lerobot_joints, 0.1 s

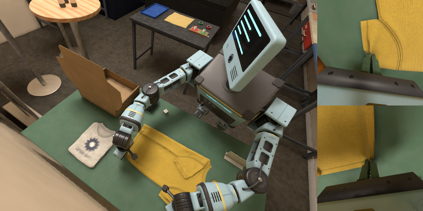R joints 113 15 -83 43 80 -87 -79, 688 -194 15, 1 -1 -100, 96 29 1, 4. L joints 115 18 -90 52 86 -85 -68, 668 177 15, 1 0 -100, -98 21 0, 4. Torso joints 353. Base. Camera 805 78 900, -47 -36 -81, -71 69 10
{"right_j1.pos": 112.6, "right_j2.pos": 14.7, "right_j3.pos": -82.8, "right_j4.pos": 42.6, "right_j5.pos": 80.0, "right_j6.pos": -87.2, "right_j7.pos": -79.2, "right_grip.pos": 4, "left_j1.pos": 114.8, "left_j2.pos": 17.7, "left_j3.pos": -89.6, "left_j4.pos": 52.0, "left_j5.pos": 86.0, "left_j6.pos": -85.2, "left_j7.pos": -67.9, "left_grip.pos": 3, "t1.pos": 352.5, "forward.pos": 0.0, "left.pos": 0.0, "turn_left.pos": 0.0}

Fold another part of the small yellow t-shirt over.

{"right_j1.pos": 112.4, "right_j2.pos": 14.5, "right_j3.pos": -82.8, "right_j4.pos": 42.0, "right_j5.pos": 80.0, "right_j6.pos": -87.1, "right_j7.pos": -79.5, "right_grip.pos": 0, "left_j1.pos": 114.6, "left_j2.pos": 17.6, "left_j3.pos": -89.6, "left_j4.pos": 51.7, "left_j5.pos": 86.1, "left_j6.pos": -85.2, "left_j7.pos": -68.1, "left_grip.pos": 0, "t1.pos": 352.3, "forward.pos": 0.0, "left.pos": 0.0, "turn_left.pos": 0.0}
